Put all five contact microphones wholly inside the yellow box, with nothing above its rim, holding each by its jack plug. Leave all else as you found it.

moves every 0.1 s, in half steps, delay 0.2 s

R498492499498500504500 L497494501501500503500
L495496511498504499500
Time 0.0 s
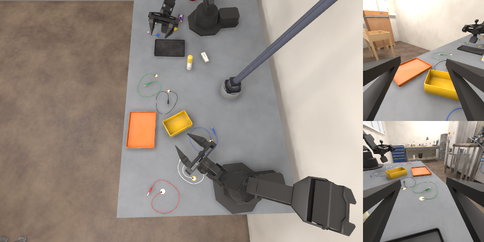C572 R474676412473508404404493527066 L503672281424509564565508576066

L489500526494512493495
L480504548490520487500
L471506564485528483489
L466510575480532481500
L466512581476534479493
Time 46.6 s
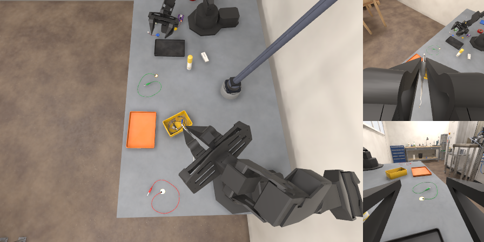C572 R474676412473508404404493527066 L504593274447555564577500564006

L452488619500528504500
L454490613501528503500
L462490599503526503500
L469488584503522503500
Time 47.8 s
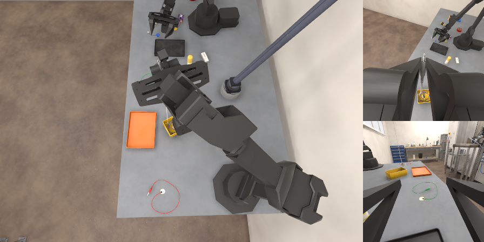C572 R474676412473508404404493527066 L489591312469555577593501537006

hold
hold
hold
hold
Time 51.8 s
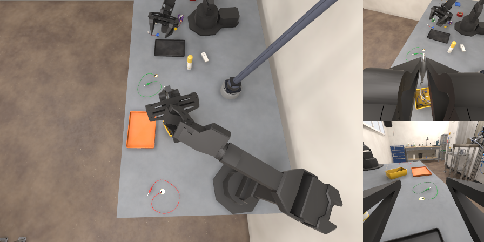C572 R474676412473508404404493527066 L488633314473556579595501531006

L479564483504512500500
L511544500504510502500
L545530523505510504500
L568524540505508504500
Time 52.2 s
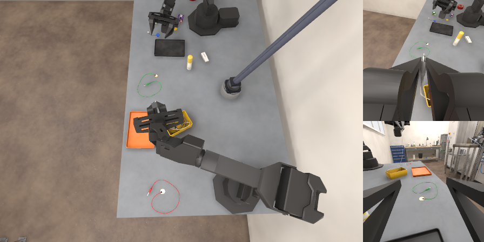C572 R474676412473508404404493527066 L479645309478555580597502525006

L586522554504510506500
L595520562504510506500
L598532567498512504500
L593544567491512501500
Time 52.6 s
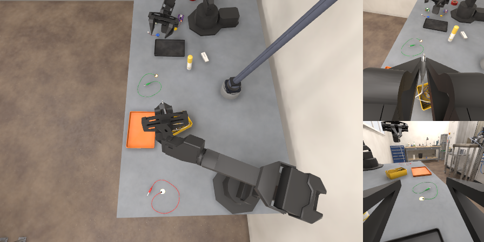C572 R474676412473508404404493527066 L487653313483555581598501520006

L586552563486510498500
L578556552482508497500
L566556539482508497500
L554554527481506499500
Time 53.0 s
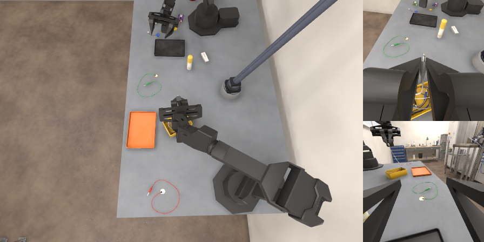C572 R474676412473508404404493527066 L500662323488559580599500514006

L533546520483506499500
L511540520484506502500
L487546514484508502500
L469550513484510502500
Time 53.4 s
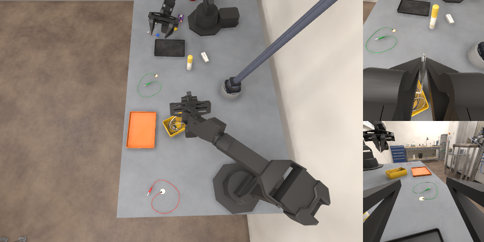C572 R474676412473508404404493527066 L509670328492567574599500511006

L456556505484510502500
L450562494482510501500
L450568479480508502500
L454568461480508502500
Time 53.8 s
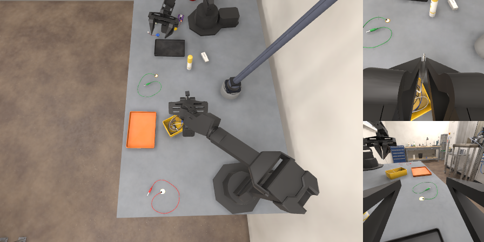C572 R474676412473508404404493527066 L507679329496574567600501506006

L459554428479506504500
L465542403479504504500
L479566411476502501500
L495594439476502496500
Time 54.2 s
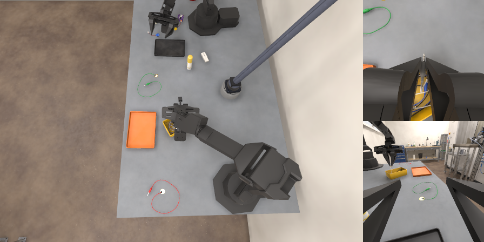C572 R474676412473508404404493527066 L501690324498581559600502501006

L504594471480502496500
L503574488
L502542496494500500500
hold
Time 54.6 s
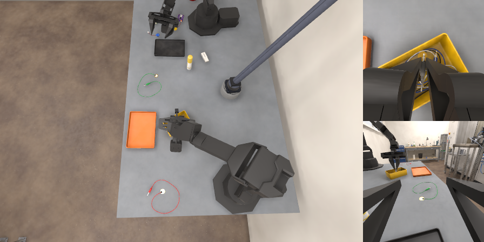C572 R474676412473508404404493527066 L499702313499588548600501500006

hold
hold
hold
hold
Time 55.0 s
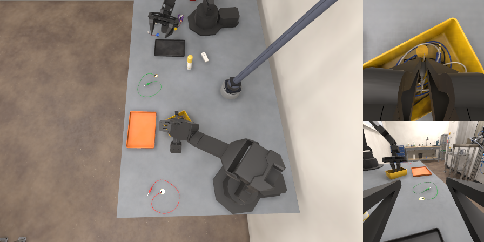C572 R474676412473508404404493527066 L499707312500589545600500500006

hold
hold
L501500503500500500510
L501500503500500500508
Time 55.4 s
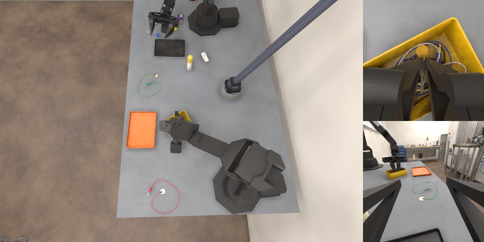C572 R474676412473508404404493527066 L499707312500589545600500500006

hold
hold
L499498502
hold
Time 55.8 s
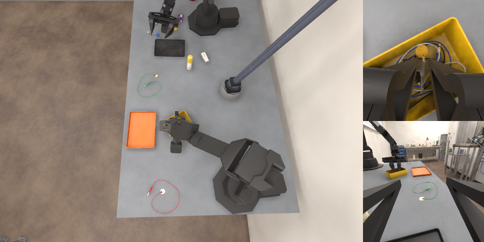C572 R474676412473508404404493527066 L499707313500589545600500500014

hold
hold
L491458511509500510500
L484422522516498520500
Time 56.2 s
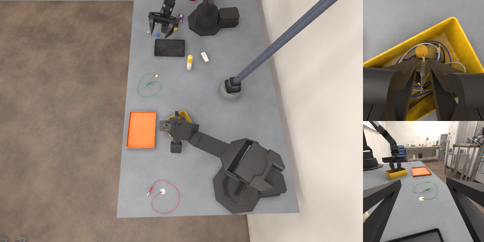C572 R474676412473508404404493527066 L499707312500589545600500500014

L478402532525488528500
L474396541532478531500
L472412545533470529500
L471426548534466527503
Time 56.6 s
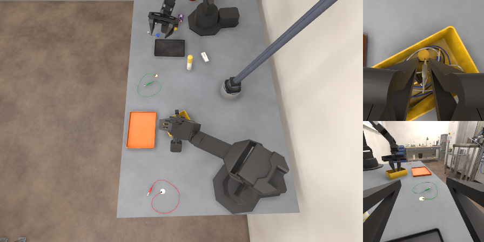C572 R474676412473508404404493527066 L498703314495587549600505501014

L470448555531462524500
L468464560528460521508
L466466566525456519500
L463466571523456518506
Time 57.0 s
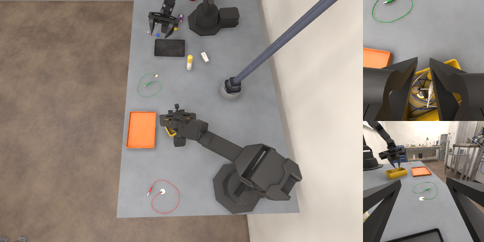C572 R474676412473508404404493527066 L493694321476577559597516519017

L461470577521454517500
L459468581520454519505
L461474577517452516500
L463478573516450513503
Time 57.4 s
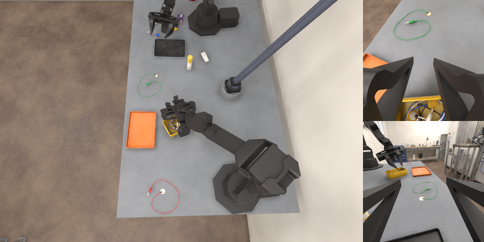C572 R474676412473508404404493527066 L488690331455567559588521543029

L466484570513448510500
L468486571512448507500
L469490569510450507500
L470492566511450505500
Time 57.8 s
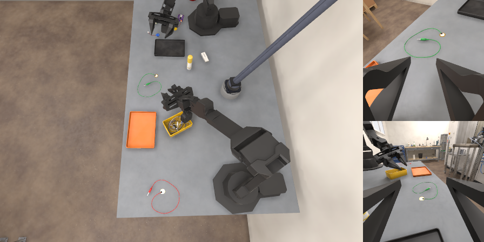C572 R474676412473508404404493527066 L483688341436558550572522566037

L470494561513450501500
L471494557513448499500
L472496556514450497500
L474500552513450495500
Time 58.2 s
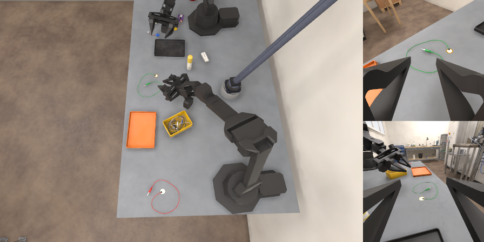C572 R474676412473508404404493527066 L478689351423555533551520584037

L475502550514452493500
L472504547517452490500
L470508541518452488500
L466510534519452486500
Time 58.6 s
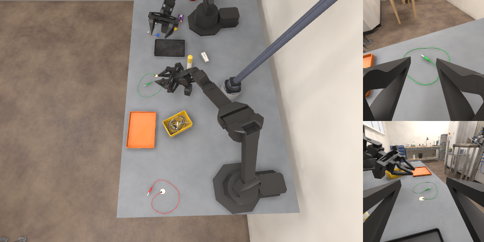C572 R474676412473508404404493527066 L473690358418556515527513595037

L468512524517458485500
L470510515514464487500
L477504508510476491500
hold
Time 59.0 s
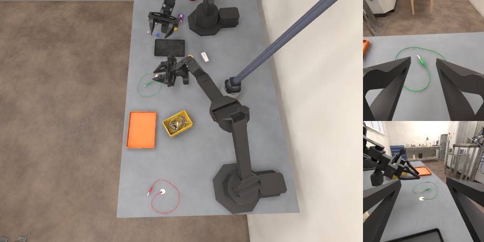C572 R474676412473508404404493527066 L469694363421561499503504600037

hold
hold
L476502501504498495495
L458524497505498487489
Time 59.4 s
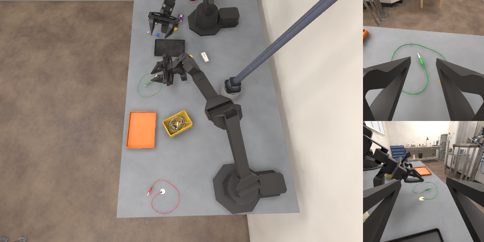C572 R474676412473508404404493527066 L467697364424565493492501600037

L445546492506496481500
L443554491507496479500
L456542497
L471526503
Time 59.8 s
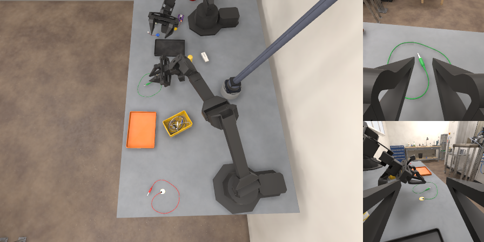C572 R474676412473508404404493527066 L464701364429570493492501600026

L484510506
L491502507504500502474
hold
L493488506
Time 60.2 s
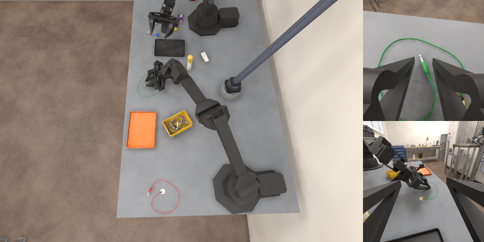C572 R474676412473508404404493527066 L459710362434575493490501600026

hold
hold
hold
hold
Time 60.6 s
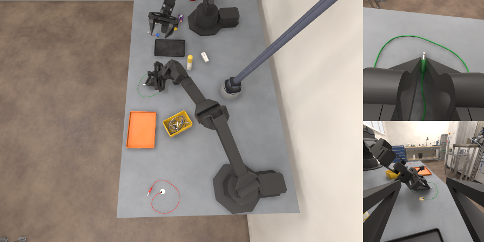C572 R474676412473508404404493527066 L459711362434575493490502600007

hold
L492434510509500504500
L492386514512502507500
L494342515511508509500
L496302516512516514500
L500276520513524521500
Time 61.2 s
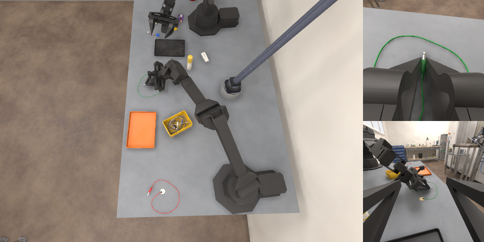C572 R474676412473508404404493527066 L459711362435575492491502600006

L509276519512528527500
L516284518514528530500
L520288515513528531500
L519286512514528530500
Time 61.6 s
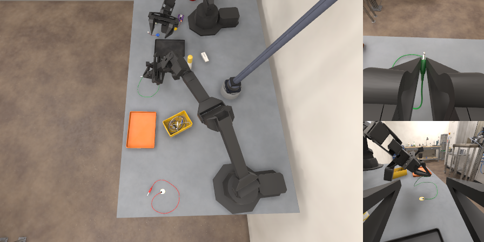C572 R474676412473508404404493527066 L459691364430572499501502600006

L519282510514528530500
L521274511516530529500
L524270510518530529500
L524270510518534525500
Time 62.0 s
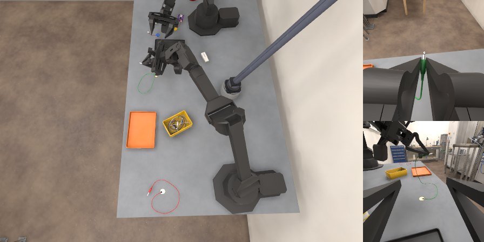C572 R474676412473508404404493527066 L461669367423563511515501599006

L523272507518540519500
L523276503519542517500
L521278496522542520500
L523280492525540523500
